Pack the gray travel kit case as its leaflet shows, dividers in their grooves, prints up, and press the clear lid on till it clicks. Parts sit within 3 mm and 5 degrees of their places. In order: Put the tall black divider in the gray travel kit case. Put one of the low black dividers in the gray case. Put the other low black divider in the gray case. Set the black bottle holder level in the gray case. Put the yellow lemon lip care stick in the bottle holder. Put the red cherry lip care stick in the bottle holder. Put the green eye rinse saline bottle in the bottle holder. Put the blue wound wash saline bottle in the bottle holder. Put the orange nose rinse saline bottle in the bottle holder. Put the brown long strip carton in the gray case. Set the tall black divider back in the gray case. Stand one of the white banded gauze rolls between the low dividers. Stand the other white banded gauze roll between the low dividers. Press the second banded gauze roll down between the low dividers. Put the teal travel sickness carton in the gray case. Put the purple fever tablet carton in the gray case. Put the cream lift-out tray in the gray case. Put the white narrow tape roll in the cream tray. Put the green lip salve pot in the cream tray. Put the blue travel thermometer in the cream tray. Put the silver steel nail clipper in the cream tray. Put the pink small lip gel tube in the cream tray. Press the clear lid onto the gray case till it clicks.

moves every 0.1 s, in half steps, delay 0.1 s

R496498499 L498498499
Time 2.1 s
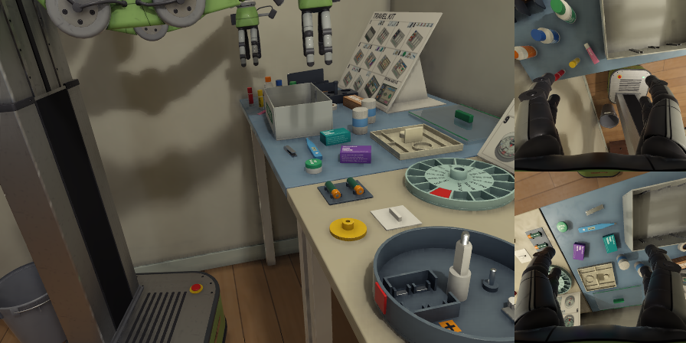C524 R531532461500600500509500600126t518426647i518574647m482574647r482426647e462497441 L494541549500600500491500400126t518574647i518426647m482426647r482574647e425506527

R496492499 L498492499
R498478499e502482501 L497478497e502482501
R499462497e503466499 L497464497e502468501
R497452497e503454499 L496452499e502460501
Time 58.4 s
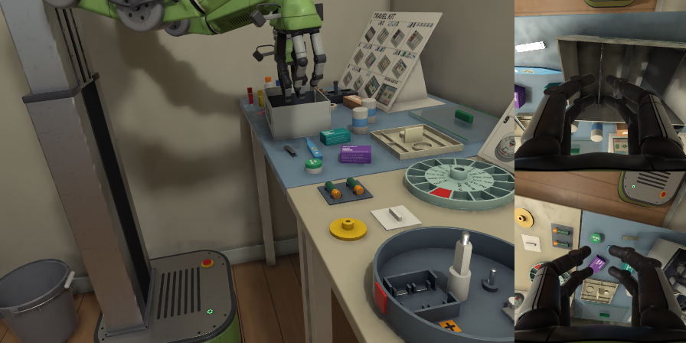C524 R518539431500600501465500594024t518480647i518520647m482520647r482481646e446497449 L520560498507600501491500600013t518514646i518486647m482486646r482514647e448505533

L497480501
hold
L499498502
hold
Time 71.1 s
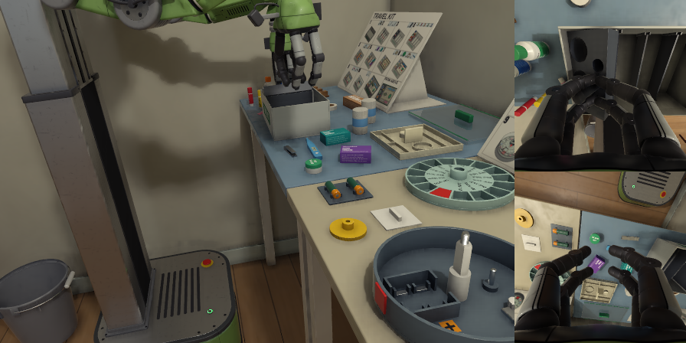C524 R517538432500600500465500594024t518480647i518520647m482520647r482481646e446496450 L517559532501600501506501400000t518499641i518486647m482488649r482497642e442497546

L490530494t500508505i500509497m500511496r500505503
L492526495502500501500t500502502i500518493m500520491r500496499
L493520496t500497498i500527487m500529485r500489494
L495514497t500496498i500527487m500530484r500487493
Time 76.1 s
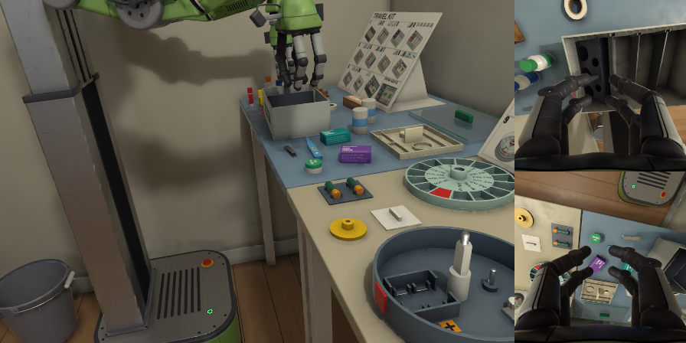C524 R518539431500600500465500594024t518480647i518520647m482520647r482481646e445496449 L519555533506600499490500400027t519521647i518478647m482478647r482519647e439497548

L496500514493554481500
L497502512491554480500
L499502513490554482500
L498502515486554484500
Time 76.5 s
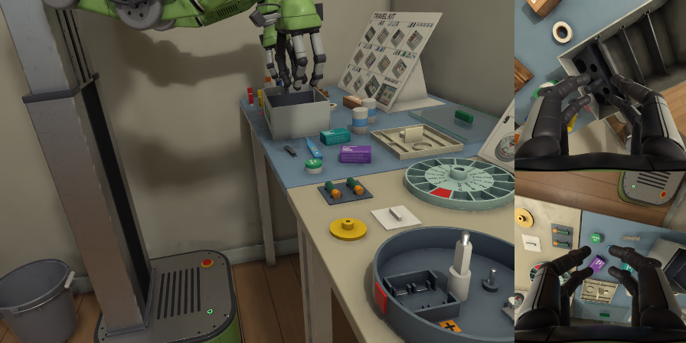C524 R518539431500600500465500594024t518480647i518520647m482520647r482481646e445496449 L519555536519598489452500412029t519523647i518477647m482478647r482523647e430502550

L498502515485554486500
L499502513485556486500
L500502514483556487500
L500502514480554490500
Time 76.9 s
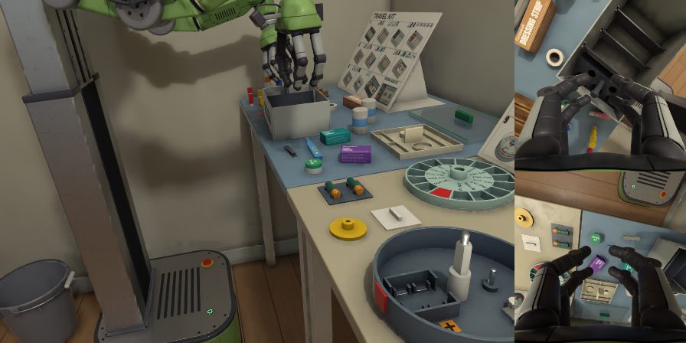C524 R518539431500600500465500594024t518480647i518520647m482520647r482481646e445496449 L519555538522593471421500439029t519523647i518477647m482478647r482523647e428505553

L500500514481554493500
L501500513483552494500
L501502513482546495500
L499500509486534496500
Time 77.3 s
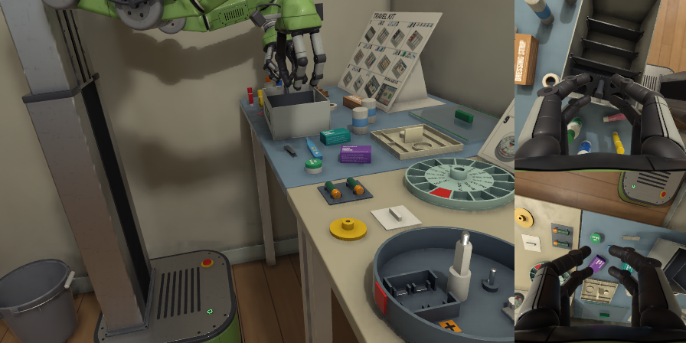C524 R518539431500600500465500594024t518480647i518520647m482520647r482481646e445496449 L519556540512586451403499475029t519523647i518477647m482478647r482523647e436505557

L500498504492522497500
hold
L497498501
L497498501500500500500
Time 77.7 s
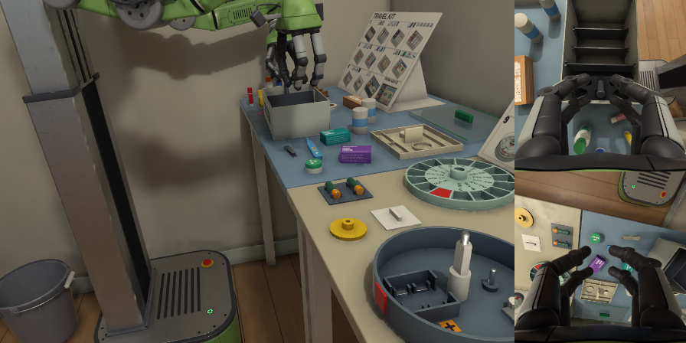C524 R518539431500600500465500594024t518480647i518520647m482520647r482481646e445496450 L519556542504582443400500494029t519523647i518477647m482478647r482523647e442503559

L497498501
hold
hold
hold
hold
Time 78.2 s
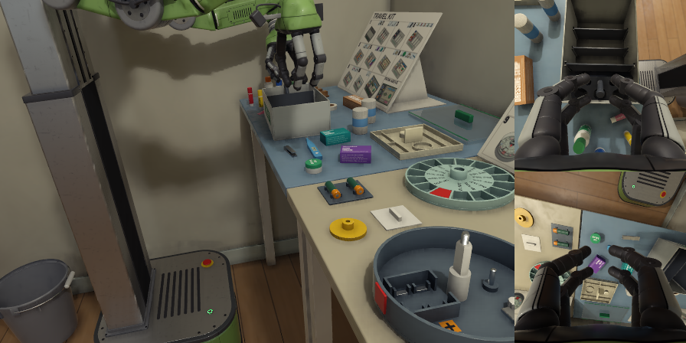C524 R518539431500600500465500594024t518480647i518520647m482520647r482481646e445496449 L519556542504582443400500494029t519523647i518477647m482478647r482523647e442503559

hold
L498502499
hold
hold
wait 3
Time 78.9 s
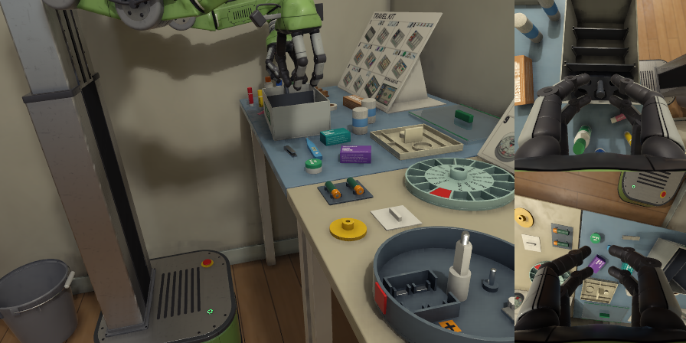C524 R518539431500600500465500594024t518480647i518520647m482520647r482481646e445496450 L519556541504582443400500494029t519523647i518477647m482478647r482523647e442503559

hold
L498514489
L498528480
L498532477
L498528480500500500500
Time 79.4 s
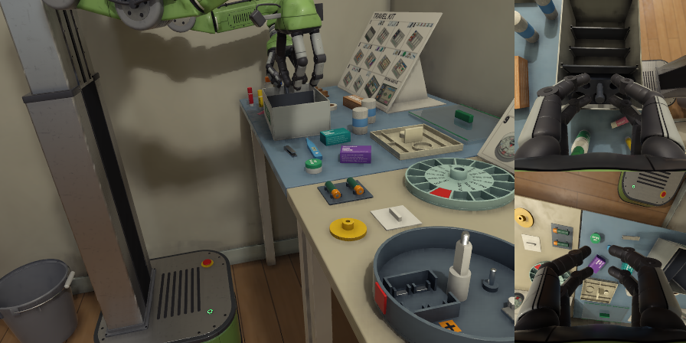C524 R518539431500600500465500594024t518480647i518520647m482520647r482481646e445496450 L519559539503582443400500494029t519523647i518477647m482478647r482523647e441505559

L499522483
L499518487
hold
L497502498
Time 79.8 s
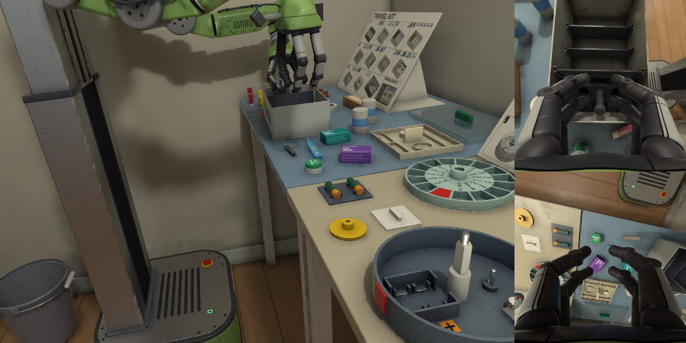C524 R518539431500600500465500594024t518480647i518520647m482520647r482481646e445496450 L519565535503582443400500494029t519523647i518477647m482478647r482523647e441506558

hold
hold
Lt500497500i500504500m500503500r500497500
Lt500495500i500506500m500505500r500495500
Lt500495500r500495500
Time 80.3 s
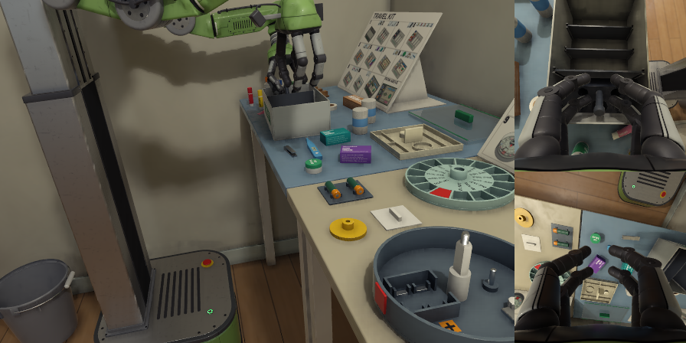C524 R518539431500600500465500594024t518480647i518520647m482520647r482481646e445496450 L519565535503582443400500494026t519521647i518479647m482479647r482521647e441507558

Lt500495500i500506500m500505500r500495500
Lt500495500i500506500m500505500r500495500
Lt500495500i500506500m500505500r500495500
Lt500495500i500506500m500505500r500495500
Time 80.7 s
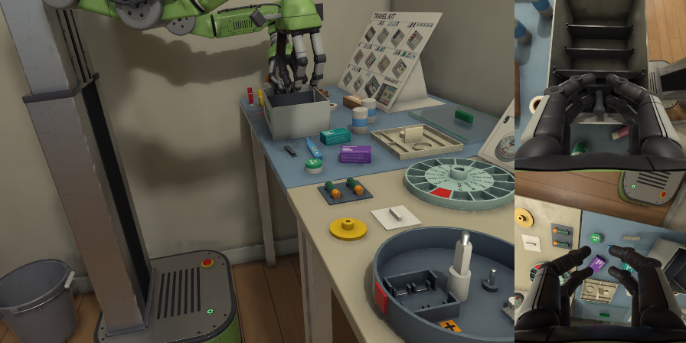C524 R518539431500600500465500594024t518480647i518520647m482520647r482481646e445496449 L519565535503582443400500494013t519514647i518486647m482485647r482515647e441507558

Lt500495500i500506500m500505500r500495500
Lt500495500i500506500m500500499r500495500
Lt500495500i500506500m500499500r500499500
Li500502499m500502499r500498499
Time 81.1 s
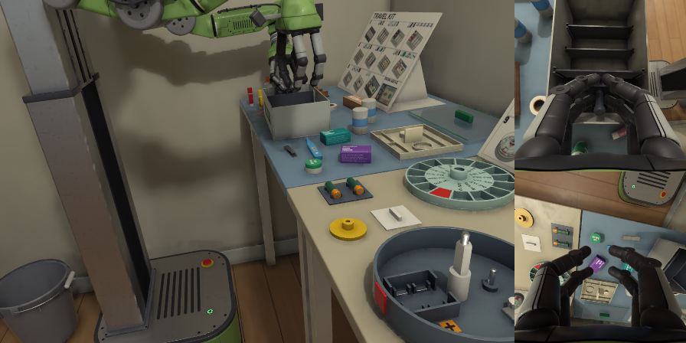C524 R518539431500600500465500594024t518480647i518520647m482520647r482481646e445496450 L519565535503582443400500494001t519509647i518492647m482487647r482512647e441507558

Lt500494496i500511494m500513495r500488494
Lt500491495i500515492m500518493r500484493
Lt500499499i500505498m500507498r500494498
hold
Lt500499499i500503498
hold
L500496500
L499490502497500501500
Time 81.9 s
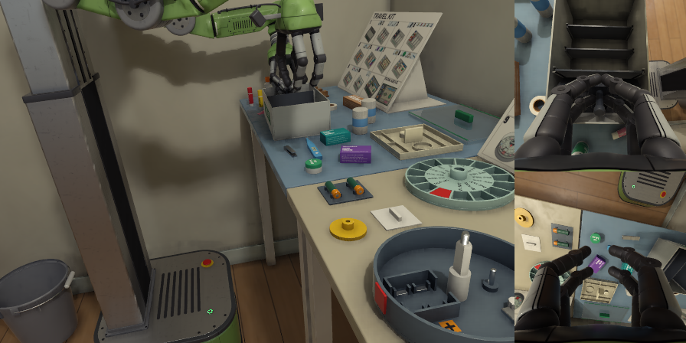C524 R518539431500600500465500594024t518480647i518520647m482520647r482481646e445496450 L519565535503582443400500494000t519508646i518495646m482487647r482511647e441507558

L501482503496500500500
L499476502496500500500
L497472501
L497468501
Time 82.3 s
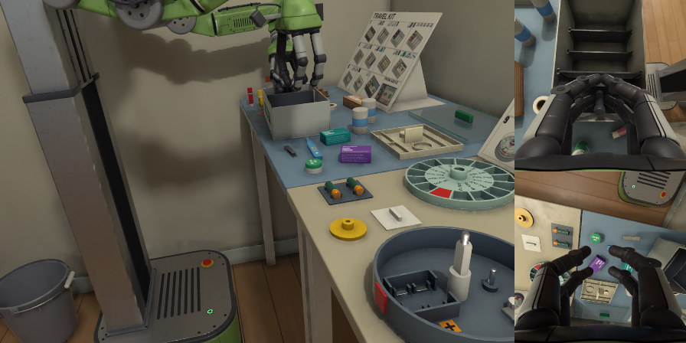C524 R518539431500600500465500594024t518480647i518520647m482520647r482481646e445496449 L519562535503581441400500494000t519508646i518495646m482487647r482511647e442506558

L499468502
L499472502
L499480502
L497490501
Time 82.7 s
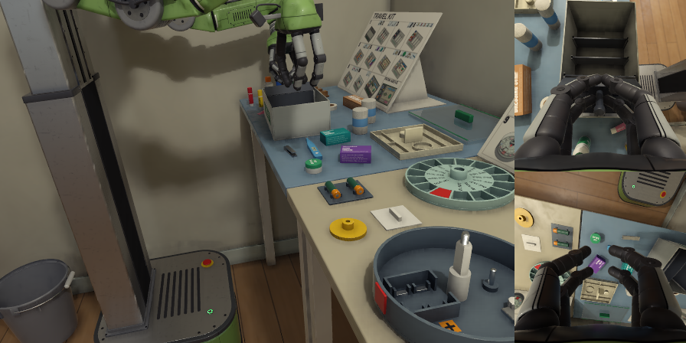C524 R518539431500600500465500594024t518480647i518520647m482520647r482481646e445496450 L519556536503581441400500494000t519508646i518495646m482487647r482511647e441503558

hold
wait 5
Lm500515493r500485493
hold
Li500504499
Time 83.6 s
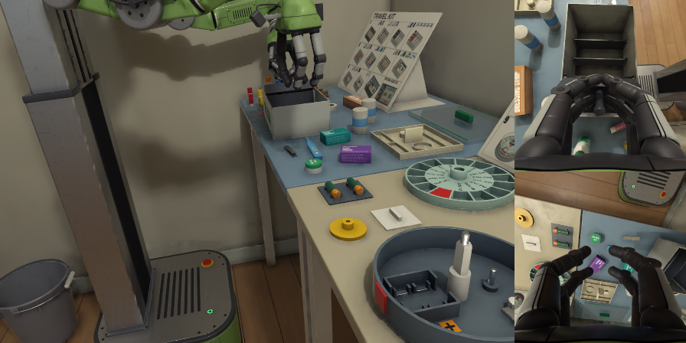C524 R518539431500600500465500594024t518480647i518520647m482520647r482481646e445496450 L519555536503581441400500494000t519508646i518495646m482488647r482511647e441503558

Lm500514494
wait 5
L498496492512500500500
L499492483526500500500
L500490478533500500500
